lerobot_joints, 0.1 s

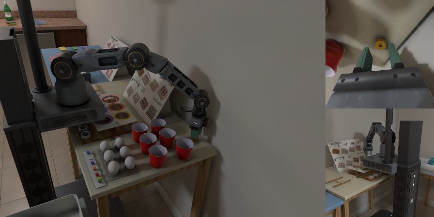R joints 33 71 56 0 53 22, 562 -327 49, 0 -1 -100, 81 58 0, 42. Torso joints 594. Base. Camera -64 -1050 705, 44 75 -49, 88 -48 6
{"j1.pos": 33.0, "j2.pos": 70.6, "j3.pos": 56.2, "j4.pos": -0.3, "j5.pos": 53.0, "j6.pos": 21.7, "grip.pos": 44, "t1.pos": 594.5, "forward.pos": 0.0, "left.pos": 0.0, "turn_left.pos": 0.0}

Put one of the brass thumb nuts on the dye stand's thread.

{"j1.pos": 32.8, "j2.pos": 70.6, "j3.pos": 56.4, "j4.pos": -0.4, "j5.pos": 52.8, "j6.pos": 22.4, "grip.pos": 44, "t1.pos": 594.5, "forward.pos": 0.2, "left.pos": 0.0, "turn_left.pos": 0.0}
